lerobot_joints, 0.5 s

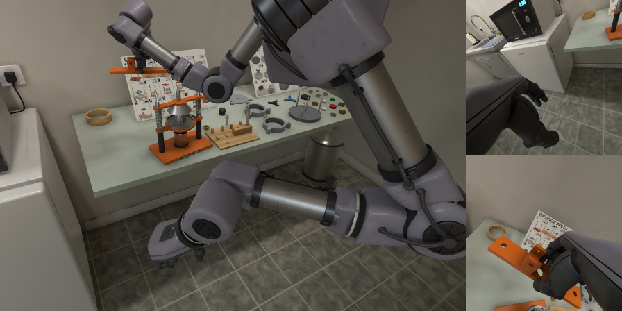R joints 25 0 97 -36 -104 56, 523 -367 1105, 1 0 -100, 33 -94 0, 30, tips 15 23 124, 22 67 125, 5 67 125, -12 42 56, -28 40 51. L joints -48 12 139 15 -60 5, 201 257 948, -14 -15 -98, -99 10 12, 59, tips 15 -9 124, 24 -84 125, 5 -84 126, -11 -40 66, -27 -37 60. Torso joints 690. Base. Camera 74 619 1479, 7 -81 -58, -99 -13 6
{"right_j1.pos": 24.8, "right_j2.pos": 0.2, "right_j3.pos": 96.8, "right_j4.pos": -35.7, "right_j5.pos": -103.9, "right_j6.pos": 56.3, "right_grip.pos": 31, "right_thumb_x.pos": 14.7, "right_thumb_y.pos": 22.6, "right_thumb_z.pos": 124.1, "right_index_x.pos": 22.3, "right_index_y.pos": 67.4, "right_index_z.pos": 125.1, "right_middle_x.pos": 5.0, "right_middle_y.pos": 67.4, "right_middle_z.pos": 125.1, "right_ring_x.pos": -11.7, "right_ring_y.pos": 42.4, "right_ring_z.pos": 56.0, "right_little_x.pos": -27.6, "right_little_y.pos": 39.7, "right_little_z.pos": 51.4, "left_j1.pos": -48.2, "left_j2.pos": 12.0, "left_j3.pos": 139.1, "left_j4.pos": 15.1, "left_j5.pos": -59.7, "left_j6.pos": 5.0, "left_grip.pos": 62, "left_thumb_x.pos": 15.1, "left_thumb_y.pos": -9.5, "left_thumb_z.pos": 124.3, "left_index_x.pos": 23.9, "left_index_y.pos": -83.9, "left_index_z.pos": 125.4, "left_middle_x.pos": 5.0, "left_middle_y.pos": -83.9, "left_middle_z.pos": 125.7, "left_ring_x.pos": -11.3, "left_ring_y.pos": -40.2, "left_ring_z.pos": 65.9, "left_little_x.pos": -27.0, "left_little_y.pos": -37.2, "left_little_z.pos": 59.7, "t1.pos": 689.7, "forward.pos": 0.0, "left.pos": 0.0, "turn_left.pos": 0.0}

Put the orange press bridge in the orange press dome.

{"right_j1.pos": 25.0, "right_j2.pos": 0.2, "right_j3.pos": 96.7, "right_j4.pos": -35.5, "right_j5.pos": -103.9, "right_j6.pos": 56.4, "right_grip.pos": 16, "right_thumb_x.pos": 18.7, "right_thumb_y.pos": 57.3, "right_thumb_z.pos": 111.4, "right_index_x.pos": 21.4, "right_index_y.pos": 50.3, "right_index_z.pos": 119.7, "right_middle_x.pos": 5.0, "right_middle_y.pos": 49.8, "right_middle_z.pos": 118.1, "right_ring_x.pos": -11.6, "right_ring_y.pos": 42.5, "right_ring_z.pos": 56.0, "right_little_x.pos": -27.4, "right_little_y.pos": 39.8, "right_little_z.pos": 51.4, "left_j1.pos": -47.8, "left_j2.pos": 11.9, "left_j3.pos": 139.0, "left_j4.pos": 15.0, "left_j5.pos": -60.0, "left_j6.pos": 5.0, "left_grip.pos": 62, "left_thumb_x.pos": 15.0, "left_thumb_y.pos": -9.7, "left_thumb_z.pos": 124.3, "left_index_x.pos": 24.1, "left_index_y.pos": -84.3, "left_index_z.pos": 125.4, "left_middle_x.pos": 5.0, "left_middle_y.pos": -83.8, "left_middle_z.pos": 125.7, "left_ring_x.pos": -11.6, "left_ring_y.pos": -40.8, "left_ring_z.pos": 65.2, "left_little_x.pos": -27.1, "left_little_y.pos": -37.2, "left_little_z.pos": 59.4, "t1.pos": 689.8, "forward.pos": -117.5, "left.pos": -101.4, "turn_left.pos": 11.4}
